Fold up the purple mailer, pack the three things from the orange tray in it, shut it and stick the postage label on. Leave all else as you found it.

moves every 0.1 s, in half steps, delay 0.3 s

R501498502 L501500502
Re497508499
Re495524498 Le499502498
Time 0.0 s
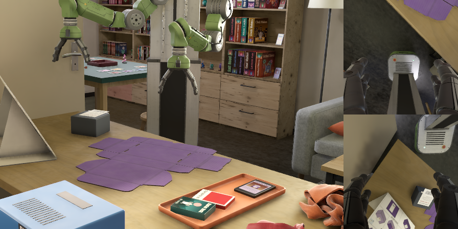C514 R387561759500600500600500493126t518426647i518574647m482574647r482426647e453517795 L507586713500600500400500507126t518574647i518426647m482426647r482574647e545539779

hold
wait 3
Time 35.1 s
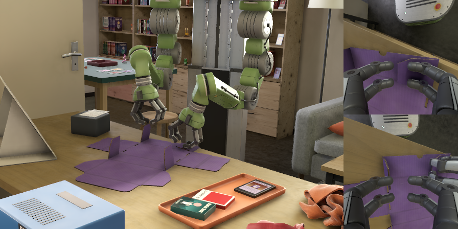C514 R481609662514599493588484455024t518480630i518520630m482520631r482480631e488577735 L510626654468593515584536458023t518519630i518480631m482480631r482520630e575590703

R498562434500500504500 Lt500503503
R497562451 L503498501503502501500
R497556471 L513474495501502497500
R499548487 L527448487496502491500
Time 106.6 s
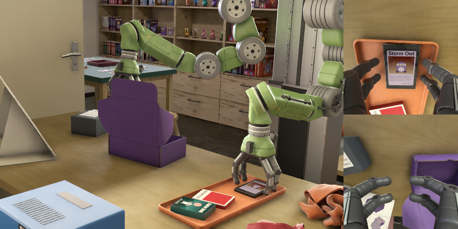C514 R455586665488598483582500443030t518477630i518523630m482523631r482477630e534554676 L562624555500600500569500428085t519550647i518449647m482449647r482551647e622571602

Lt500501499
Lt500497499i500503500m500503500r500496500
Lt500495499i500506500m500505500r500494500
Lt500495500
Li500506501m500506501
Li500507501r500493501
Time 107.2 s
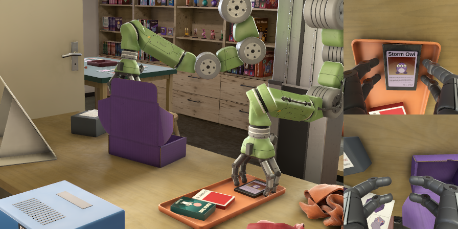C514 R455586666488598483582500443030t518477630i518523630m482523631r482477630e534554676 L562624555499600500569500428085t519550646i518449646m482450646r482551646e622571602

Lm500506501r500493501
Lt500503500m500505500
hold
Lm500505500r500494501
Lm500505500
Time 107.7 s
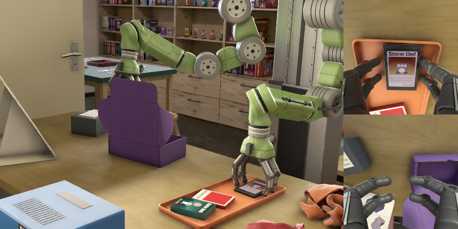C514 R455586666488598483582500443030t518477630i518523630m482523631r482477630e534554676 L561624555499600500569501428077t519546646i518452646m482452647r482549646e622571602

Lm500505500
Lm500505500r500499500
Lm500505500
Li500501500m500505500
Lm500505500
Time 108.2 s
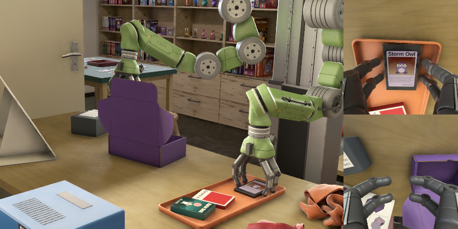C514 R455586666488598483582500443030t518477630i518523630m482523631r482477630e534554676 L561624555499600500569501428080t519549646i518452646m482457646r482549646e622571602

Lm500505500r500498501
hold
Lm500505500
hold
Lm500505501
hold
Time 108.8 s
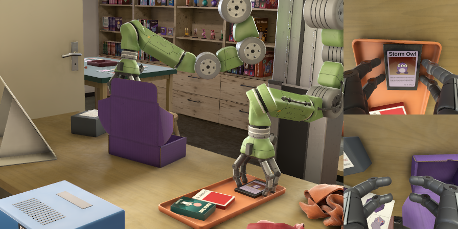C514 R455586666488598483582500443030t518477630i518523630m482523631r482477630e534554676 L561624555499600500569501428080t519549646i518452646m482460646r482549646e622571602

Lm500505500
Lm500505500
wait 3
Lt500495501i500506501r500494501
Lt500490500i500513500m500512499r500487500
Lt500486499i500520499m500518497r500480499
Lm500519497r500480499
L504506500i500511499m500518497r500481499
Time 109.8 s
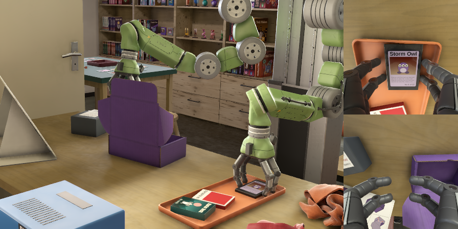C514 R455586666488598483582500443030t518477630i518523630m482523631r482477630e534554676 L561624555499600500569501428079t519548646i518453646m482462646r482549646e622571602

L504490500r500482499
L504466500
L502436499
L500422504
